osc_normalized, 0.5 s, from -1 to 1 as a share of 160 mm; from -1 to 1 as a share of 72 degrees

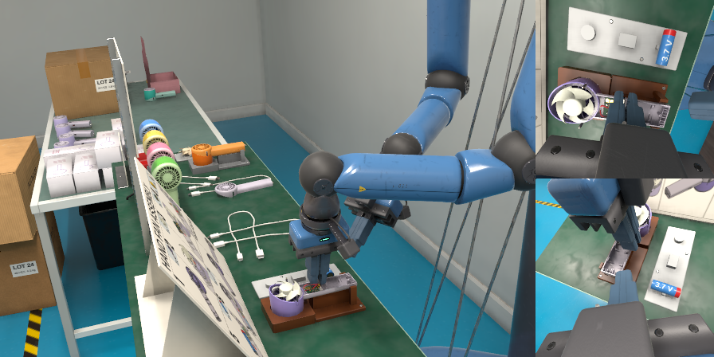R 382 62 846, 63 45 -64, 58 -82 0, 0. L 459 96 822, 2 -19 -98, -99 -11 0, 6. Base. Camera 675 946 1398, -15 -91 -39, -98 19 -6

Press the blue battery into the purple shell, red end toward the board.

[0.101, -0.555, 0.067, -0.111, 0.183, -0.125, 0.15, -0.003, -0.026, 0.062, 0.000, 0.000, 0.000, 0.83, 0.000, 0.000, 0.000]
